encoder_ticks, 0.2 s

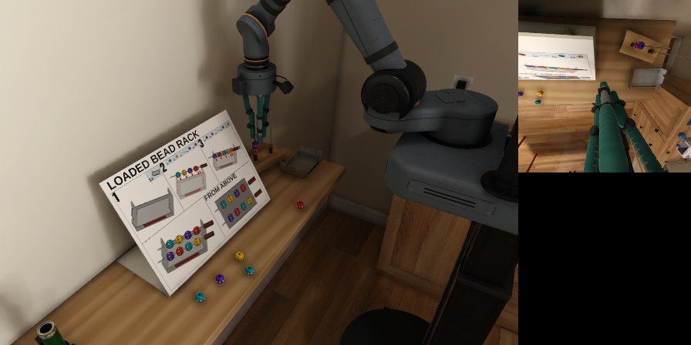R joints -37 40 29 109 -13 49 -59, 535 73 202, 0 0 -100, 68 -73 0, 19. Torso joints 888. Base. Camera 17 854 724, 45 -68 -57, -84 -54 -2
1628,2507,2378,3293,1903,2601,1373,19,888,0,0,2048

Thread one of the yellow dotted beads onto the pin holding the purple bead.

1706,2468,2391,3197,1873,2699,1306,14,888,0,0,2048
